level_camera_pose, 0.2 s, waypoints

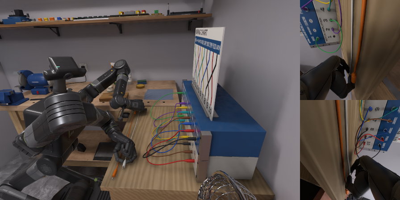R -127 508 490, -3 59 -81, 100 0 -4, 1, tips 18 35 107, 18 57 109, 7 44 63, -10 42 57, -22 42 51. L -88 509 979, 10 59 80, -99 0 12, 1, tips 17 -35 106, 18 -57 108, 7 -44 63, -10 -41 57, -22 -41 51. Base. Camera 513, -2 41 91, 100 4 0
R468627373497559419600500496001t500500500i500500500m500500500r500500500l500500500 L478627495510559580401500512001t500500500i500500500m500500500r500500500l500500500 B500500500

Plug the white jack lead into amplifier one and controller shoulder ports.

R468621373498559419600501498000t501515491i503484491 L478622494510559580401499513000t502485491i503515490r499498499l500499500
